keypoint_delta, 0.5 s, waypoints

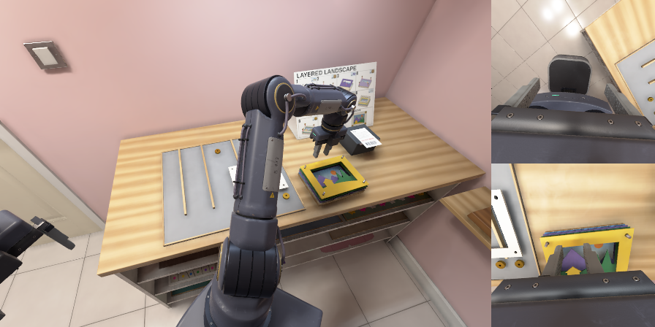R 286 576 576, 0 100 1, 95 0 30, 34. L -362 399 104, 0 100 0, 43 0 90, 110. Base. Head -64 48. Camera 691, 0 74 67, 100 0 0

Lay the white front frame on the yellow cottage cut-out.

R362510507500499501501499498 L500500500499500500499500500 B500500500 E501500
